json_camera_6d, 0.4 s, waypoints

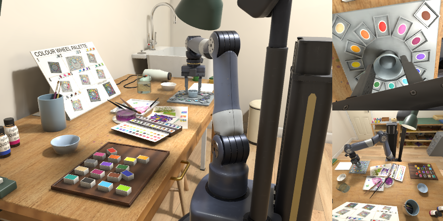R 131 -98 1419, 0 95 31, 98 5 -17, 50. Base. Camera 402, -1 -95 -32
{"arm": {"position": [0.131, -0.098, 1.419], "rotation": [0.181, -0.304, 0.935, 0.984, 0.052, -0.173], "gripper": 0.050}, "base": [0.000, 0.000, 0.000]}

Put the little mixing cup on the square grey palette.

{"arm": {"position": [0.130, -0.097, 1.419], "rotation": [0.180, -0.305, 0.935, 0.984, 0.050, -0.173], "gripper": 0.065}, "base": [0.000, 0.000, 0.000]}
